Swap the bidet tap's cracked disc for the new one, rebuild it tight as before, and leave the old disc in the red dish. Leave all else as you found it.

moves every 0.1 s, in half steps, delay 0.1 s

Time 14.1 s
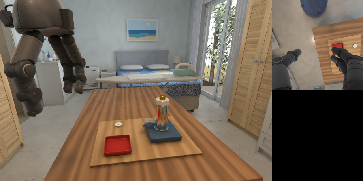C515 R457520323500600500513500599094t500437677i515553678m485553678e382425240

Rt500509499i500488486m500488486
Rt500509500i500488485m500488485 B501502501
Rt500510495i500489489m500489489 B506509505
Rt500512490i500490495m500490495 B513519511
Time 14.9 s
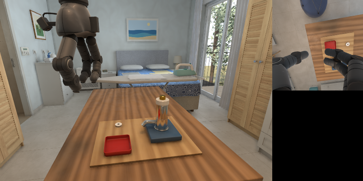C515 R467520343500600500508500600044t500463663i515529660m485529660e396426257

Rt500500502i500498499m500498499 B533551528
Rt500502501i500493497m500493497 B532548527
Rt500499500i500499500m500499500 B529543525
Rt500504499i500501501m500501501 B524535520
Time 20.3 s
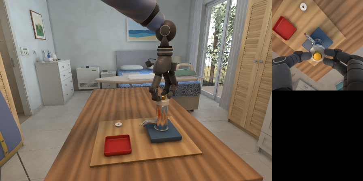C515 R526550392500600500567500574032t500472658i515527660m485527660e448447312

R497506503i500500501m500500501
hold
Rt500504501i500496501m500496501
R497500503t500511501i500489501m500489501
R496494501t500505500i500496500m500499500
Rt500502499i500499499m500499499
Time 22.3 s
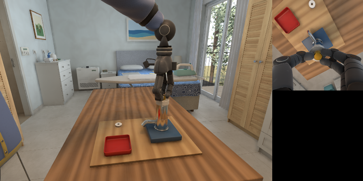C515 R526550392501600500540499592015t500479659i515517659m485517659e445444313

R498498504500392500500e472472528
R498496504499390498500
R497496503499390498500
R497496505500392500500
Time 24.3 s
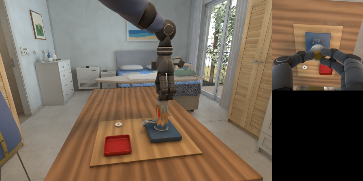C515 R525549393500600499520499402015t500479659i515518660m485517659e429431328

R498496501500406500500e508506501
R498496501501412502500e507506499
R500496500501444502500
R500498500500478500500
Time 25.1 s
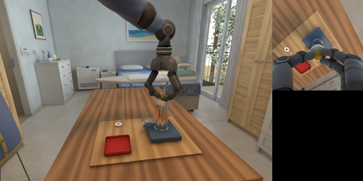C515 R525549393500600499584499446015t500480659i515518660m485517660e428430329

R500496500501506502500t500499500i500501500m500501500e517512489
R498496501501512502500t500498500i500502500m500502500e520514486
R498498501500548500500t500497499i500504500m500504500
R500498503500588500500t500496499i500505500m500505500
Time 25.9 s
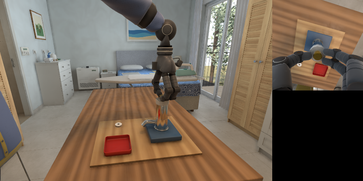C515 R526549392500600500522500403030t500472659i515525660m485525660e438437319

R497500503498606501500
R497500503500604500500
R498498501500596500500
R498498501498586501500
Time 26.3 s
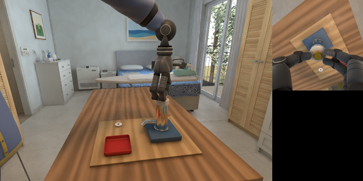C515 R525549393500600501445500416031t500472659i515526660m485526660e445444313

R497498503498586501500e517522502
R497498503498596501500
R497496503500602500500
R498500501500602500500
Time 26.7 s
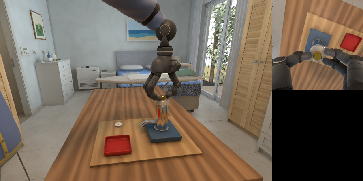C515 R525549393499600501404500471031t500472659i515526660m485526660e449449311

R498500501498602501500e523534494
R497498503498602501500
R495496504498600501500
R497500503500598500500e520530496
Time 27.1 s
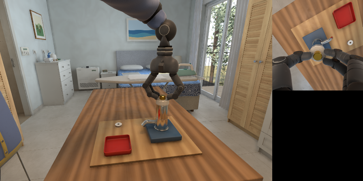C515 R526549392500600501411500546031t500472659i515526660m485526660e455456307

R498500501500596500500
R498498501500594500500e513520503
R498498501498592501500e505510506
R497496503500592500500e505506506
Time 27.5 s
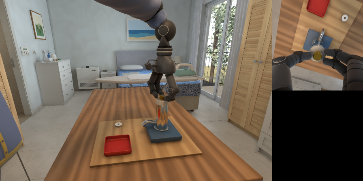C515 R526550392500600501465499594031t500472659i515526660m485526660e458461306

R497496503500592500500e504506505
R497498500500594500500e502504506
R498498501500592500500e502504506
R497498503500592500500e502504506
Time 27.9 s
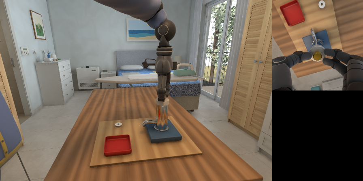C515 R525549392500600500534500594031t500472659i515526660m485526660e458461306

R497498503500592500500e504504507
R497498503500588500500e502504506
R498498501500560500500
R498498501500524500500
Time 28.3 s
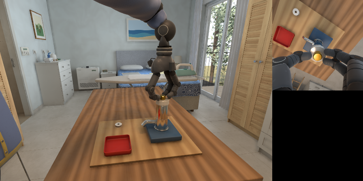C515 R525549393500600500586500551031t500472659i515526660m485526660e458460306

hold
hold
Rt500507500i500494500m500494500
Ri500489500m500489500
hold
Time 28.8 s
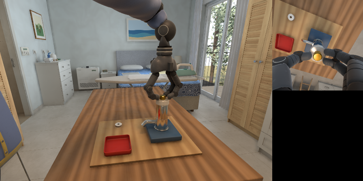C515 R526550393500600500591500541030t500473659i515525660m485525660e458461306

Rt500498500i500495500m500495500
Rt500499499i500501500m500501500
Rt500502498i500500499m500499499
Rt500506497i500497498m500497498
R496496501m500496498
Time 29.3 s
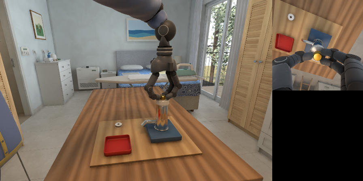C515 R526550393500600500591500541019t500476658i515518660m485518660e458461306

R497496503500484500500t500507498i500495499m500495498e492488509
R497496503500446500500m500494498
R497496503499412498500e481472515
R497498503500400500500t500507497i500495498m500494497
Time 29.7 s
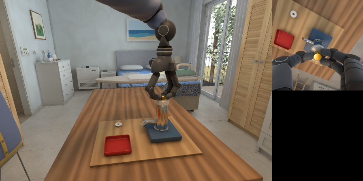C515 R525549392500600500582500557016t500478658i515516659m485517660e456458307

R497496503500398500500
R497498503500398500500e481474518
R497498503499398498500m500494497
R497496503499396498500
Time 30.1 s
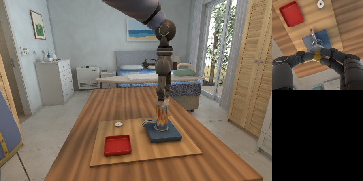C515 R525549392500600501520499598016t500478658i515516660m485517660e451451309

R497496503500394500500e475472523
R497496503500392500500
R497496503499392498500
R497496503499394498500
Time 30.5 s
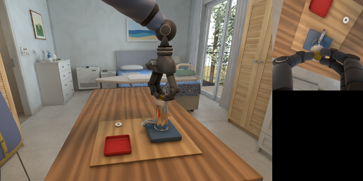C515 R526549392500600501443499582015t500478658i515516660m485516660e445444313

R497496503500394500500e470472527
R497496503502394499500
R497496503500394497500
R496496501500392497500
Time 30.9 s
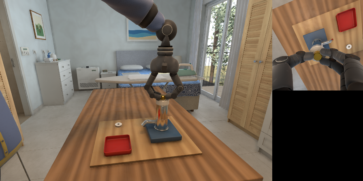C515 R526549392499600501401499516015t500478658i515516660m485516660e439438318

R497496503499392498500
R497496503500394500500e471480537
R496496501502396499500
R496496501502400499500e489494514
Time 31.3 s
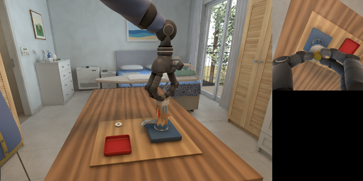C515 R526549392499600500421499439015t500478659i515516660m485516660e431432326

R496496501502404499500e503504503
R496496501502406499500e506506498
R496496501502408499500e507506499
R496496501502408499500e507506499
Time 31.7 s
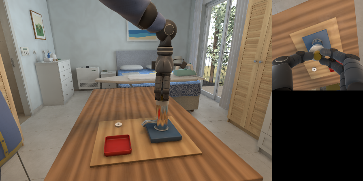C515 R526549392499600500483500401015t500478659i515516660m485516660e429431328

R496496501502408499500e507506499
R496496501502408499500i500494497m500495498e508506501
R496498501500408500500e508506501
R496498501500410500500e510508500
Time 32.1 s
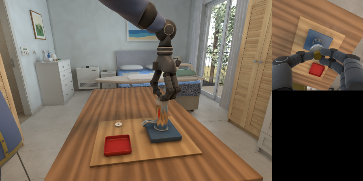C515 R526549392500600500551500414016t500478659i515516660m485516660e429430328

R496498501500438500500
hold
hold
Rt500506497i500494497m500496498e515512490
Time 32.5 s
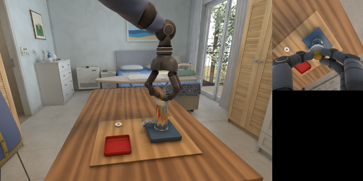C515 R525549392500600499584500445016t500478659i515517660m485516660e428430329

R497498500502504499500t500502499i500497499m500498499
Rt500499500i500501500m500501500e518512488
R497498500500512500500t500498500i500502500m500502500
R498498501501550502500t500497500i500504500m500504500
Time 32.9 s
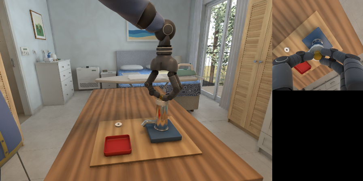C515 R525549392500600500583499444016t500478659i515517660m485516660e430431326

R497498503500588500500t500496500i500504500m500505500
R498500501500604500500t500494500i500509500m500509500
R500500503500606500500t500496500i500507500m500507500
R497498503500606500500t500498500
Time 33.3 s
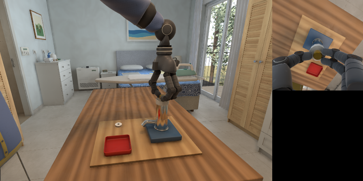C515 R525549392500600500541500409026t500473659i515522660m485522660e435435321

R497498503500606500500
R497498503498606501500t500501500
R498498501498604501500
R498500504498594501500
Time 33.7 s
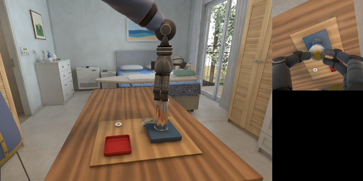C515 R525549392500600500462500407033t500471659i515527660m485526660e443441315

R497498503500586500500
R497498503500586500500e522526492
R498498501500596500500
R498498504498602501500
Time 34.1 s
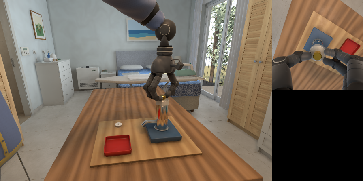C515 R525549392500600501412500453032t500472659i515527660m485526660e448448311

R498498501498604501500
R498500501500600500500e525532495
R497498503500600500500
R497496503500600500500
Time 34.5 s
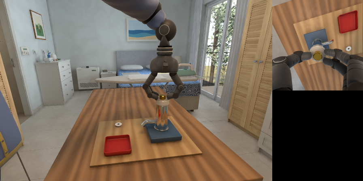C515 R526549392500600501404500528032t500472659i515527660m485526660e453454308

R497498503498598501500e520530499
R498500501498598501500
R497498503500594500500e514522501
R498498501500592500500e505512503
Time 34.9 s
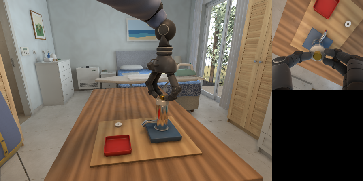C515 R525549392500600500449500586032t500472659i515527660m485526660e457460306

R497496503500592500500e502504509
R497498503500592500500e504504507
R498498501500592500500e502504506
R498498501500592500500e502504506
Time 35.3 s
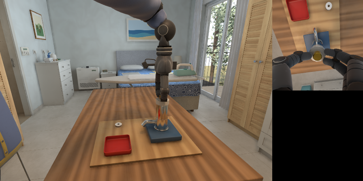C515 R525549393500600500517500599032t500472659i515527660m485526660e458461306

R497498503500592500500e502504506
R497498503500594500500e502504506
R497498503500592500500e502504506
R498496501500560500500
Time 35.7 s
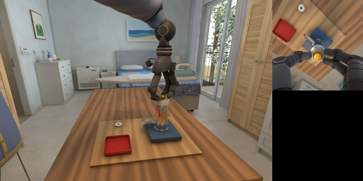C515 R525550392500600500577500564032t500472659i515527660m485526660e458461306

R498496501500522500500
hold
hold
Rt500508500i500492500m500492500
Rt500501500i500499500m500499500
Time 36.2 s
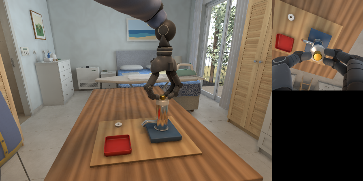C515 R526549392500600500591500541032t500472659i515527660m485526660e458461307

Rt500503499i500497499m500498499
Rt500498500i500495500m500495500
Ri500495500m500495500
Rt500498500i500495500
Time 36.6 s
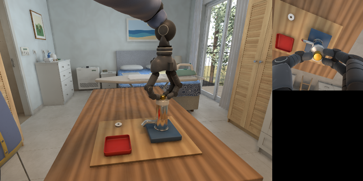C515 R526549392500600500591500541025t500475658i515523660m485523660e458461307

Ri500495500m500495500
Rt500504499i500498499m500498499
Rt500503500i500498500m500498500
Rt500506500i500498500m500499500
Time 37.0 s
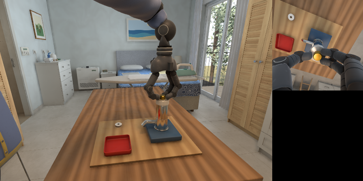C515 R526549392500600500591500541020t500474658i515517660m485517660e458461307

Rt500501500i500499500m500499500
Rt500504498i500497498m500497498
Rt500506497i500495497m500494497
hold
R497498503500480500500i500496498m500495498e492488509
R497498503500440500500t500505498
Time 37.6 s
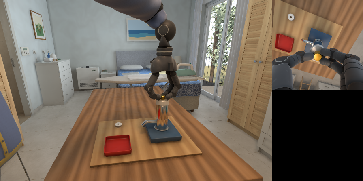C515 R526549392500600500590500543016t500477658i515516659m485516660e458461306

R496496501500410500500i500496499e483474514
R497498503500400500500t500506497i500495498m500494498
R497498503499398498500t500507497i500494498
R497498503500398500500i500494497m500493497e480474516
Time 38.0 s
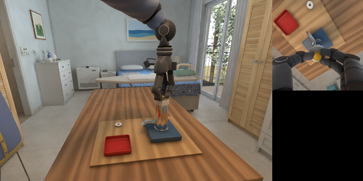C515 R526549392500600500545500589016t500478658i515516660m485516660e454455308

R497498503500398500500
R497498503499396498500
R497496500499394498500e475472523
R497496500500394500500
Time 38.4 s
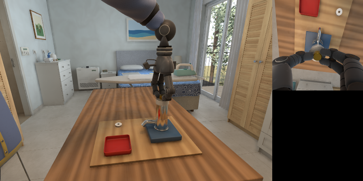C515 R525549392500600500468500595016t500478659i515516660m485516660e449448311

R497498503500394500500e473472527
R497496503499394498500
R497496503499394498500
R497498503499394498500
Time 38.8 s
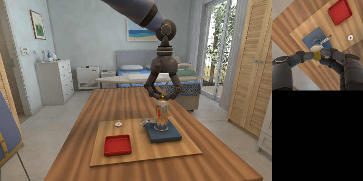C515 R525549392500600500410500543016t500478659i515516660m485516660e442441316

R498496501502392499500e470474530
R498496501502394499500
R498496501500394497500
R497496503500396497500
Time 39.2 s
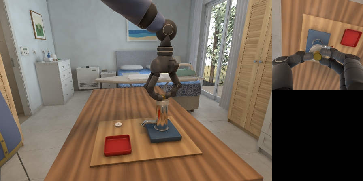C515 R525549392499600500407499464016t500478659i515516660m485516660e435434322

R497496503502398499500
R496496501500402500500e491494518
R497496503500406497500e501502507
R497496503502408499500e506504501
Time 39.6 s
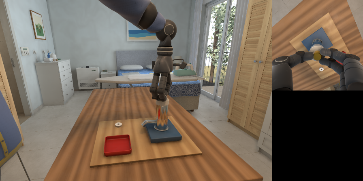C515 R525549392499600500458499409015t500477659i515516660m485515660e429431328

R497496503502408499500e507506499
R497498503500408500500e507506499
R497498503500408500500e507508499
R497498503500406500500e507506499
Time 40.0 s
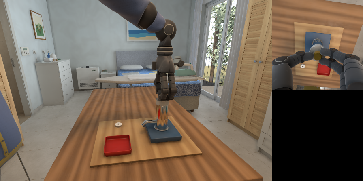C515 R525549392499600499527500404016t500478659i515516660m485515660e429430328

R497498503502408499500e507506499
R497498503502410499500e506506498
R496498501500440500500
R496498501500476500500
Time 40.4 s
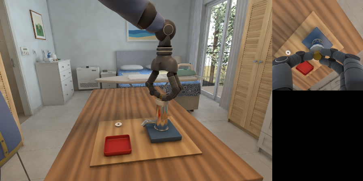C515 R526549392500600500581500441016t500478659i515516660m485515660e429430328

hold
hold
R497498503t500505498i500496499m500497499e518512493
R497498503501504502500t500501500i500499500m500499500e522516489
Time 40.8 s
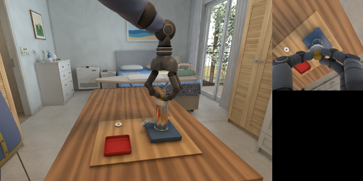C515 R526549392501600500584499445016t500478659i515516660m485515660e428430328

R497498503501506502500t500499500i500501500m500501500e520514489
R497498503500512500500t500497500i500503500m500502500e519516492
R497498503500548500500t500496500i500504500m500504500
R498498501500586500500t500494500i500508500m500509500
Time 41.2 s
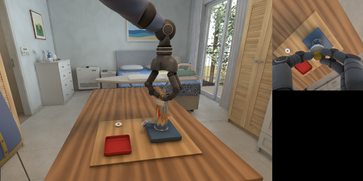C515 R525549393500600500578500438020t500476659i515518660m485518661e431432325

R500498500500602500500t500496499i500508499m500510499
R498498501498606501500t500498500i500506500m500507500
R497500503498608501500i500503500
R498498504500606500500
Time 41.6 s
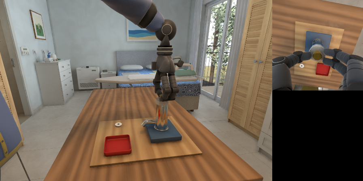C515 R526549392500600500512500401032t500471659i515526660m485526660e438437319

R497498503500606500500
R497498500498604501500
R497498503498596501500
R498498504500586500500
